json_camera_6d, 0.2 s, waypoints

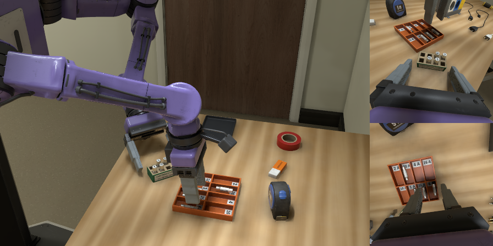R 23 140 920, 15 84 51, -25 54 -81, 48. L -65 91 1068, 38 86 -33, -90 25 -36, 94. Camera 1486, -1 -83 -55
{"right": {"position": [0.023, 0.140, 0.920], "rotation": [0.957, 0.008, -0.291, -0.250, 0.535, -0.807], "gripper": 0.048}, "left": {"position": [-0.065, 0.091, 1.068], "rotation": [0.228, -0.434, -0.871, -0.897, 0.254, -0.361], "gripper": 0.094}}

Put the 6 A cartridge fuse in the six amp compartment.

{"right": {"position": [-0.001, 0.107, 0.906], "rotation": [0.957, 0.009, -0.291, -0.250, 0.535, -0.807], "gripper": 0.080}, "left": {"position": [-0.071, 0.067, 1.067], "rotation": [0.228, -0.433, -0.872, -0.897, 0.255, -0.361], "gripper": 0.094}}
